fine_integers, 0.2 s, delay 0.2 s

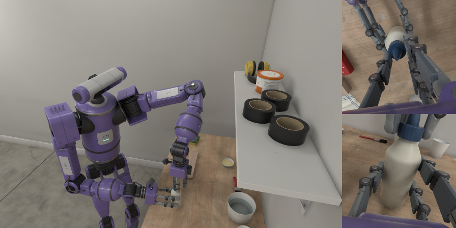R 426 238 68, 56 82 -14, 83 -56 0, 53. L 438 250 153, 0 0 -100, -68 74 0, 29. Camera 1105 -213 1064, -74 45 -50, 52 85 0
42579,23753,6766,-17602,-9329,-15343,5334,43792,24951,15304,11419,-29260,-36,2939

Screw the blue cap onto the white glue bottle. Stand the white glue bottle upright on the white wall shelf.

42599,23779,6759,-17602,-9327,-15327,4480,44094,24409,15184,4310,-31112,-22,2036
